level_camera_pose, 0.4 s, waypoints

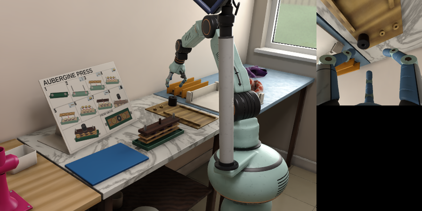R 114 566 1876, -16 93 32, -96 -22 15, 74, tips 0 -45 147, 39 22 146, -39 22 146. Base. Camera 721, 2 36 93, 100 -5 0
R528641719484593532404478515074t500500500i500500500m500500500 B500500500

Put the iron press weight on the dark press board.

R531659728486594532402482511075
